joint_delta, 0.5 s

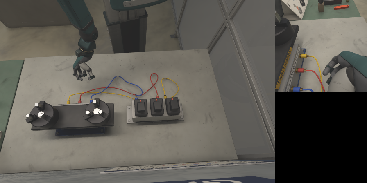R joints 54 52 135 -38 86, 331 -318 136, 71 4 -70, -44 -76 -48, 27, tips 16 19 108, 16 77 108, 6 44 74. Torso joints 841. Base. Camera 752 -181 844, -38 11 -92, 30 95 -1

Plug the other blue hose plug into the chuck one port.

R529426574500500502t500498499i500501500m500500501 B500500500
